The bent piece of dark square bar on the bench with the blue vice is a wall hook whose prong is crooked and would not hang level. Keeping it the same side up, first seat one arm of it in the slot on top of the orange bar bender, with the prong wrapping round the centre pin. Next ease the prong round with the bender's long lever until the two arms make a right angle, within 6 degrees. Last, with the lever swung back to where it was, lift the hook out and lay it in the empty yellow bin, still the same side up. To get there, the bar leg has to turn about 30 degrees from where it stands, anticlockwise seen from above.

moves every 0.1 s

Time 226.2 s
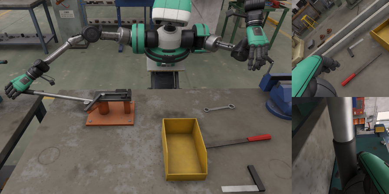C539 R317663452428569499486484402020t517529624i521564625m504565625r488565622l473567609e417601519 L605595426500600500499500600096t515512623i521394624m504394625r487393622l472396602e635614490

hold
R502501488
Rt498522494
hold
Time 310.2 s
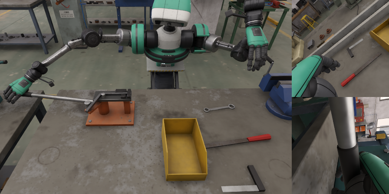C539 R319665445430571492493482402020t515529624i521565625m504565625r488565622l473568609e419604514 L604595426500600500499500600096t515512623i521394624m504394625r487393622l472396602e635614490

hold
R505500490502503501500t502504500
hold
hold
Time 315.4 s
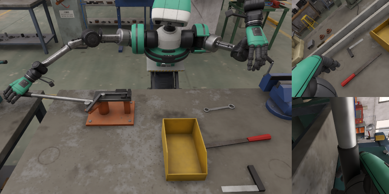C539 R319665444430571490495482402021t515528625i521565625m504565625r488565622l473568609e418605514 L604595426500600500499500600096t515512623i521394624m504394625r487393622l472396602e635614490

hold
hold
Rt502507499
hold
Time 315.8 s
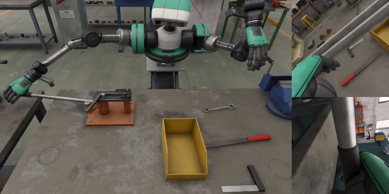C539 R319665444430571490495481402021t515528625i521565625m504565625r488565622l473568609e418605514 L604595426500600500499500600096t515512623i521394624m504394625r487393622l472396602e635614490

hold
Rt501506499
hold
hold
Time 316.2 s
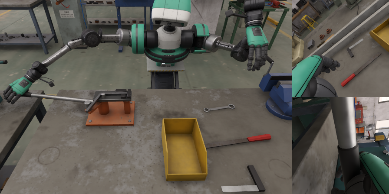C539 R319665444430571490495481402020t515530624i521565625m504565625r488565622l473568609e418605514 L604595426500600500499500600096t515512623i521394624m504394625r487393622l472396602e635614490

hold
hold
hold
hold
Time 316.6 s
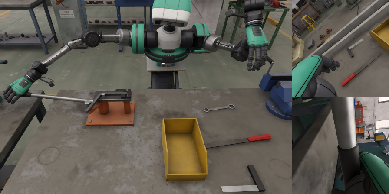C539 R319665444430571490495481402020t515530624i521565625m504565625r488565622l473568609e418605514 L604595426500600500499500600096t515512623i521394624m504394625r487393622l472396602e635614490

Rt501505500
hold
hold
hold
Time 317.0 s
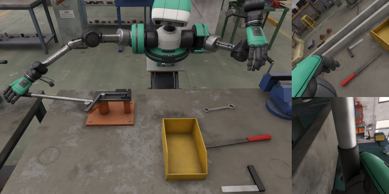C539 R319665444430571490495481402021t515528625i521565625m504565625r488565622l473568609e418605514 L604595426500600500499500600096t515512623i521394624m504394625r487393622l472396602e635614490

hold
Rt502506499
hold
hold
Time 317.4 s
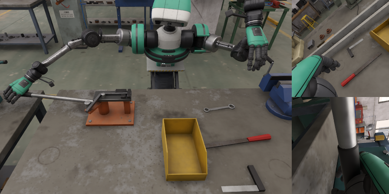C539 R319665444430571490495481402021t515529625i521565625m504565625r488565622l473568609e418605514 L604595426500600500499500600096t515512623i521394624m504394625r487393622l472396602e635614490

R504501488502503501500
hold
hold
R504501489
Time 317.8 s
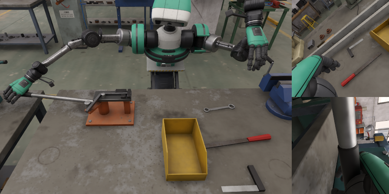C539 R319665444430570489496481402021t515529624i521565625m504565625r488565622l473568609e418606515 L605595426500600500499500600096t515512623i521394624m504394625r487393622l472396602e635614490

hold
hold
hold
hold
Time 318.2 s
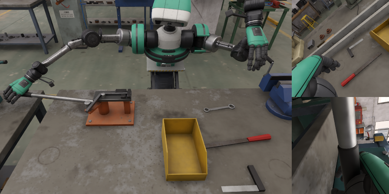C539 R319665444430570489496481402021t515529624i521565625m504565625r488565622l473568609e418606515 L605595426500600500499500600096t515512623i521394624m504394625r487393622l472396602e635614490

hold
hold
hold
hold
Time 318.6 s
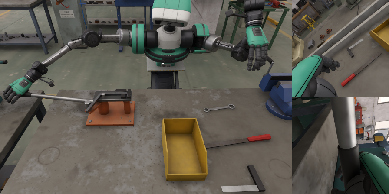C539 R319665444430570489496481402021t515529624i521565625m504565625r488565622l473568609e418606515 L605595426500600500499500600096t515512623i521394624m504394625r487393622l472396602e635614490

Rt502506499
hold
R505501489
Rt501506500
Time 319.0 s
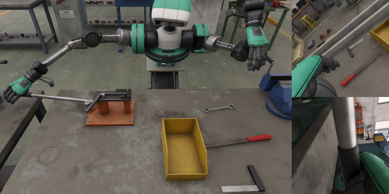C539 R319665444430570489496481402021t515529624i521565625m504565625r488565622l473568609e418605515 L605595426500600500499500600096t515512623i521394624m504394625r487393622l472396602e635614490

hold
R504501489
hold
hold
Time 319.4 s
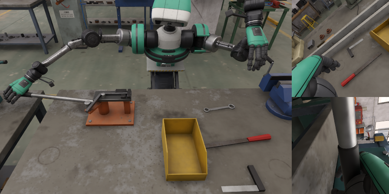C539 R319665444430570489496481402022t515528625i521565625m504565625r488565622l473568609e418606515 L605595426500600500499500600096t515512623i521394624m504394625r487393622l472396602e635614490

hold
hold
hold
Rt502508499
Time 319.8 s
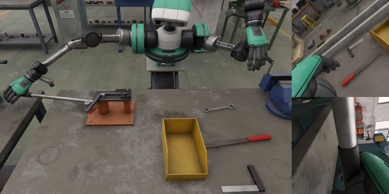C539 R319665444430570489496481402022t515528625i521565625m504565625r488565622l473568609e418606515 L605595426500600500499500600096t515512623i521394624m504394625r487393622l472396602e635614490

hold
hold
hold
R505501488
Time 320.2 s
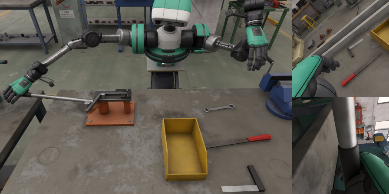C539 R319665444430570489496481402021t515529625i521565625m504565625r488565622l473568609e418606515 L605595426500600500499500600096t515512623i521394624m504394625r487393622l472396602e635614490

hold
Rt502508498
hold
hold
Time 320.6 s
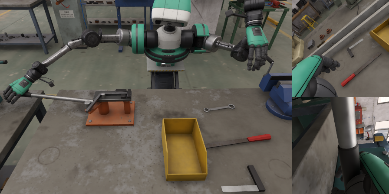C539 R319665444430570489496481402019t515530624i521565625m504565625r488565622l473568609e418606515 L604595426500600500499500600096t515512623i521394624m504394625r487393622l472396602e635614490

Rt501506499
Rt501505500
hold
Rt501505500
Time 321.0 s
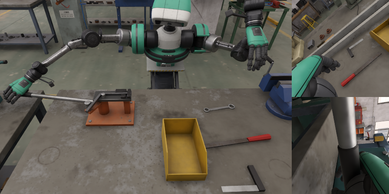C539 R319665443430570489496481402021t515529624i521565625m504565625r488565622l473568609e418606515 L604595426500600500499500600096t515512623i521394624m504394625r487393622l472396602e635614490

hold
hold
hold
hold
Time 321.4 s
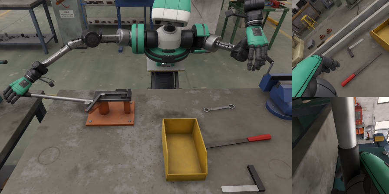C539 R319665443430570489496481402021t515528624i521565625m504565625r488565622l473568609e418606515 L604595426500600500499500600096t515512623i521394624m504394625r487393622l472396602e635614490

hold
hold
hold
Rt502507499
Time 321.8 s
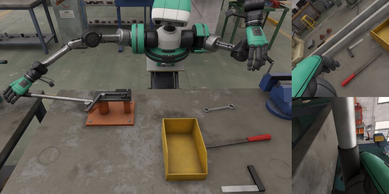C539 R319665443430570489496481402021t515528624i521565625m504565625r488565622l473568609e418606515 L604595426500600500499500600096t515512623i521394624m504394625r487393622l472396602e635614490

hold
R504501488
hold
hold
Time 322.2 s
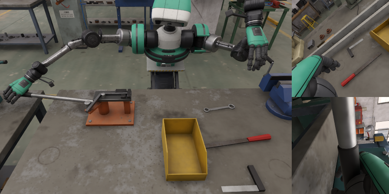C539 R319665443430570489497481402021t515529624i521565625m504565625r488565622l473568609e418606514 L605595426500600500499500600096t515512623i521394624m504394625r487393622l472396602e635614490

hold
R505501488503504500500
Rt501507500
hold
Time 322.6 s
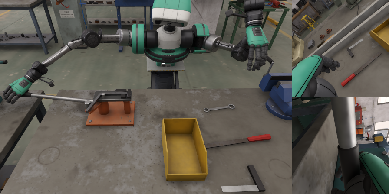C539 R319665443429570488497481402021t515529624i521565625m504565625r488565622l473568609e418606515 L605595426500600500499500600096t515512623i521394624m504394625r487393622l472396602e635614490

hold
Rt501508499
R505501488
hold
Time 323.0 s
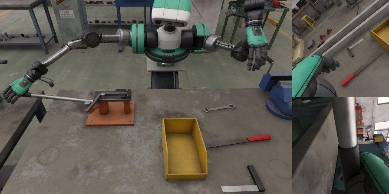C539 R319665443429570488497481402022t515528625i521565625m504565625r488565622l473568609e418606515 L605595426500600500499500600096t515512623i521394624m504394625r487393622l472396602e635614490

hold
Rt501508498
hold
R505501488
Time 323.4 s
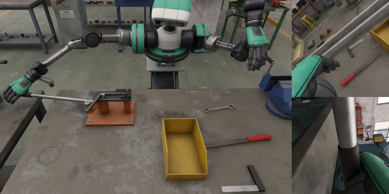C539 R319665443429570488497480402020t515529624i521565625m504565625r488565622l473568609e418606515 L605595426500600500499500600096t515512623i521394624m504394625r487393622l472396602e635614490

hold
R505501488
Rt500506500
hold
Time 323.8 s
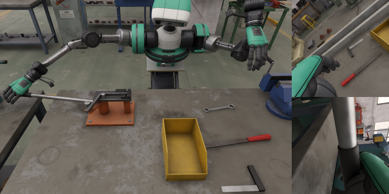C539 R319665443429570488497480402020t516529624i521565625m504565625r488565622l473568609e418606515 L605595426500600500499500600096t515512623i521394624m504394625r487393622l472396602e635614490

hold
hold
hold
hold
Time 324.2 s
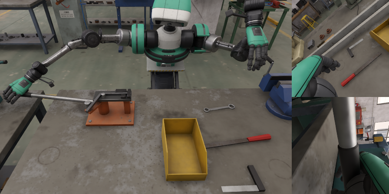C539 R319664443429570488497480402022t515528625i521565625m504565625r488565622l473568609e418606515 L605595426500600500499500600096t515512623i521394624m504394625r487393622l472396602e635614490

Rt500509499
hold
hold
hold
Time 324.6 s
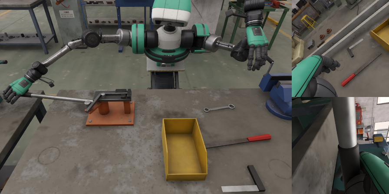C539 R319665443429570488497480402021t515528625i521565625m504565625r488565622l473568609e418606515 L605595426500600500499500600096t515512623i521394624m504394625r487393622l472396602e635614490

hold
hold
Rt501509498
hold
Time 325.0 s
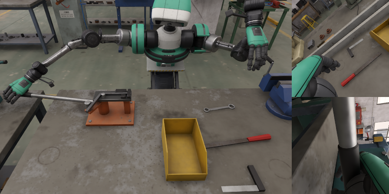C539 R319664443429570488497480402021t515529625i521565625m504565625r488565622l473568609e418606515 L605595426500600500499500600096t515512623i521394624m504394625r487393622l472396602e635614490

hold
hold
R505501487
hold
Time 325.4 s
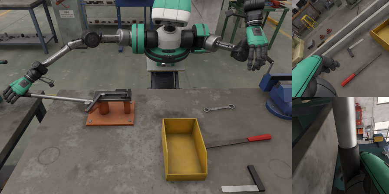C539 R319665443429570488497480402020t515530624i521565625m504565625r488565622l473568609e418606515 L605595426500600500499500600096t515512623i521394624m504394625r487393622l472396602e635614490

hold
Rt500507500
R505501488
hold
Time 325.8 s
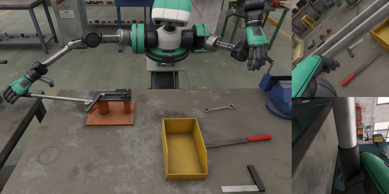C539 R319664443429569488497480402022t515528625i521565625m504565625r488565622l473568609e418606515 L605595426500600500499500600096t515512623i521394624m504394625r487393622l472396602e635614490

hold
hold
hold
hold
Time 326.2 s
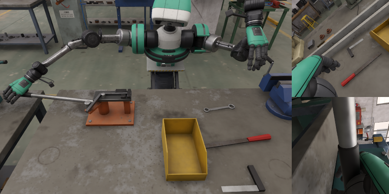C539 R319664443429569488497480402022t515528625i521565625m504565625r488565622l473568609e418606515 L605595426500600500499500600096t515512623i521394624m504394625r487393622l472396602e635614490

Rt501509498
Rt501510498
hold
hold
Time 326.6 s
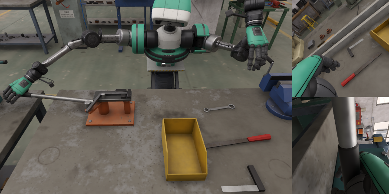C539 R319664443429569488497480402020t515529624i521565625m504565625r488565622l473568609e418606515 L605595426500600500499500600096t515512623i521394624m504394625r487393622l472396602e635614490

Rt500508499
R505501487
hold
R505501487503504499500
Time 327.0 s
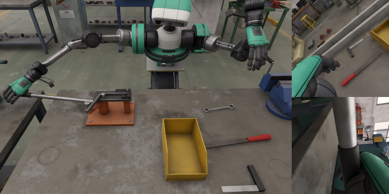C539 R319664443429569488497480402021t515529624i521565625m504565625r488565622l473568609e418607515 L605595426500600500499500600096t515512623i521394624m504394625r487393622l472396602e635614490

hold
R505501488504504499500t500508499
hold
hold
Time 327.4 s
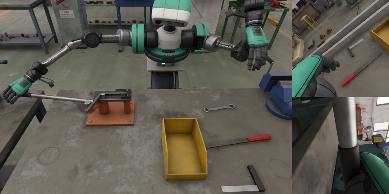C539 R319664443429569488498480402021t515529624i521565625m504565625r488565622l473568609e418607515 L605595426500600500499500600096t515512623i521394624m504394625r487393622l472396602e635614490

R505501487
hold
hold
hold
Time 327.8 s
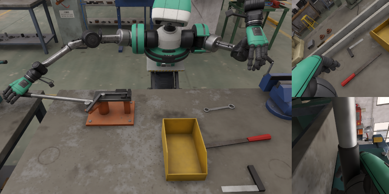C539 R319664443429569488498480402021t515529624i521565625m504565625r488565622l473568609e418607515 L605595426500600500499500600096t515512623i521394624m504394625r487393622l472396602e635614490

Rt499508499
hold
hold
hold
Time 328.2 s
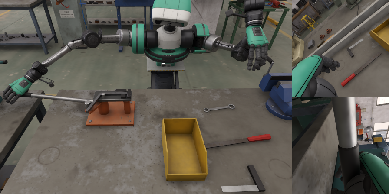C539 R319664443429569488498480402021t515528625i521565625m504565625r488565622l473568609e418607515 L605595426500600500499500600096t515512623i521394624m504394625r487393622l472396602e635614490

Rt500509498
hold
hold
hold
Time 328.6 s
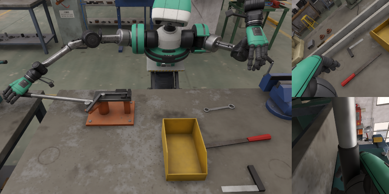C539 R319664443429569488498480402020t515529624i521565625m504565625r488565622l473568609e418607515 L605595426500600500499500600096t515512623i521394624m504394625r487393622l472396602e635614490

Rt499508499
hold
hold
hold
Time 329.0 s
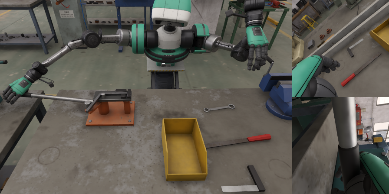C539 R319664443429569488498480402021t515529624i521565625m504565625r488565622l473568609e418607515 L605595426500600500499500600096t515512623i521394624m504394625r487393622l472396602e635614490

Rt500508499
hold
R505501487
hold
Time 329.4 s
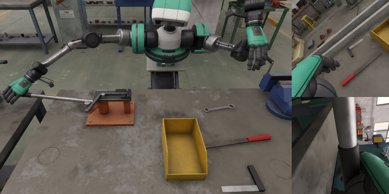C539 R319664443429569488498480402021t515529624i521565625m504565625r488565622l473568609e418607515 L605595426500600500499500600096t515512623i521394624m504394625r487393622l472396602e635614490

hold
hold
hold
hold
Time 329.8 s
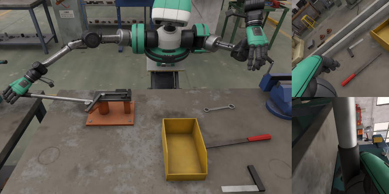C539 R319664443429569487498480402021t515529624i521565625m504565625r488565622l473568609e418607515 L605595426500600500499500600096t515512623i521394624m504394625r487393622l472396602e635614490

hold
Rt500509500
hold
hold
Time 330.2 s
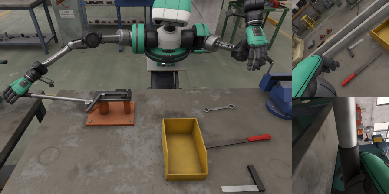C539 R319664443429569487498480402022t515528625i521565625m504565625r488565622l473568609e418607515 L605595426500600500499500600096t515512623i521394624m504394625r487393622l472396602e635614490

hold
Rt500511498
hold
hold
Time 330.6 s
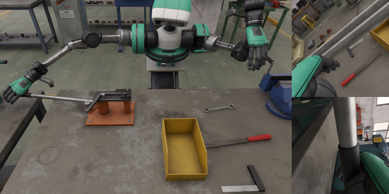C539 R319664443429569487498480402021t515529625i521565625m504565625r488565622l473568609e417607515 L605595426500600500499500600096t515512623i521394624m504394625r487393622l472396602e635614490

Rt500510498
hold
hold
hold
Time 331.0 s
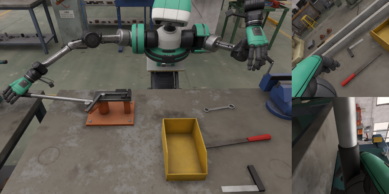C539 R319664443429569488498480402020t515530624i521565625m504565625r488565622l473568609e418607515 L605595426500600500499500600096t515512623i521394624m504394625r487393622l472396602e635614490

hold
hold
Rt500508498
hold
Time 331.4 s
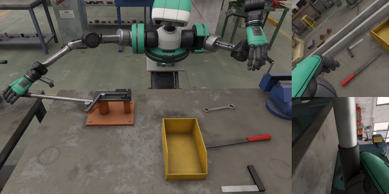C539 R319664443429569488498480402020t515530624i521565625m504565625r488565622l473568609e418607515 L605595426500600500499500600096t515512623i521394624m504394625r487393622l472396602e635614490

Rt499508498
hold
R505501487503504499500t499507499
hold
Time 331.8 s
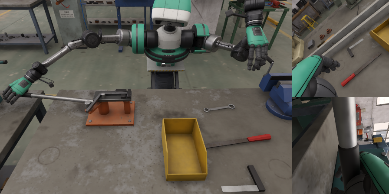C539 R319664443429569487498479402020t515530624i521565625m504565625r488565622l473568609e417607515 L605595426500600500499500600096t515512623i521394624m504394625r487393622l472396602e635614490

hold
hold
hold
R505501487t499508499
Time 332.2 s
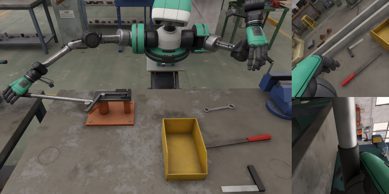C539 R319664443429569487498479402021t515529624i521565625m504565625r488565622l473568609e417607515 L605595426500600500499500600096t515512623i521394624m504394625r487393622l472396602e635614490

hold
Rt499508500
hold
Rt500509499
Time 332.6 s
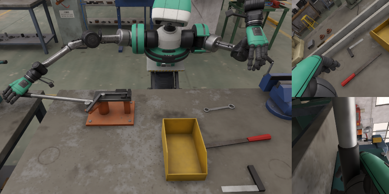C539 R319664443429569487498479402023t515527625i521565625m504565625r488565622l473568609e417607515 L605595426500600500499500600096t515512623i521394624m504394625r487393622l472396602e635614490

hold
hold
Rt500510498
hold
